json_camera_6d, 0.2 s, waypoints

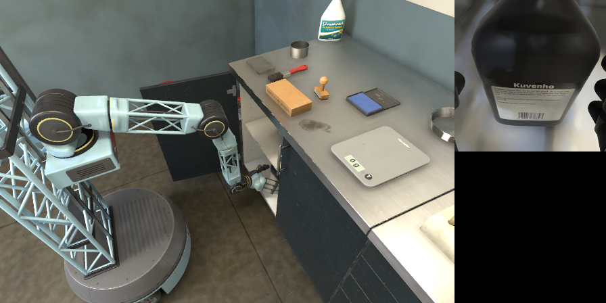R 265 143 1538, 85 -8 52, 45 62 -64, 145, tips 0 -85 176, 30 83 178, 0 84 178, -30 84 179. Camera 1505, -8 -69 -72
{"arm": {"position": [0.265, 0.143, 1.538], "rotation": [0.273, -0.780, -0.562, 0.450, 0.620, -0.642], "gripper": 0.145, "thumb": [0.000, -0.085, 0.176], "index": [0.030, 0.083, 0.178], "middle": [0.000, 0.084, 0.178], "ring": [-0.030, 0.084, 0.179]}}

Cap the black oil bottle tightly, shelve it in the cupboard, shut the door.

{"arm": {"position": [0.230, 0.155, 1.524], "rotation": [0.268, -0.779, -0.567, 0.451, 0.621, -0.641], "gripper": 0.147, "thumb": [0.000, -0.086, 0.176], "index": [0.030, 0.084, 0.178], "middle": [0.000, 0.084, 0.178], "ring": [-0.030, 0.084, 0.179]}}
